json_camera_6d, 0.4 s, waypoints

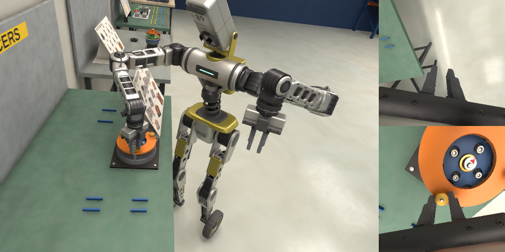R -233 97 1100, -12 82 56, 57 -41 72, 25. L 199 64 784, -16 87 47, 92 31 -25, 20. Base. Camera 824, 12 -82 -56
{"right": {"position": [-0.233, 0.097, 1.100], "rotation": [-0.816, -0.404, 0.413, 0.565, -0.409, 0.717], "gripper": 0.025}, "left": {"position": [0.199, 0.064, 0.784], "rotation": [0.357, -0.389, 0.850, 0.920, 0.305, -0.246], "gripper": 0.020}, "base": [0.000, 0.000, 0.000]}

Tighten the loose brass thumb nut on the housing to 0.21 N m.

{"right": {"position": [-0.233, 0.096, 1.100], "rotation": [-0.833, -0.391, 0.392, 0.541, -0.421, 0.728], "gripper": 0.035}, "left": {"position": [0.199, 0.064, 0.785], "rotation": [0.356, -0.389, 0.850, 0.920, 0.305, -0.246], "gripper": 0.020}, "base": [0.000, 0.000, 0.001]}
